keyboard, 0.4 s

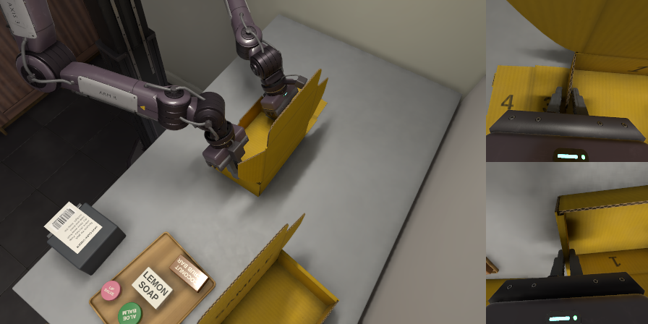R -5 771 411, 29 93 -21, 60 -1 80, 9. L 150 814 601, 40 87 -29, -59 0 -81, 20. Base. Camera 834, 1 87 50, 100 -1 0

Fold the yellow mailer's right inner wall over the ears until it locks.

R> x3
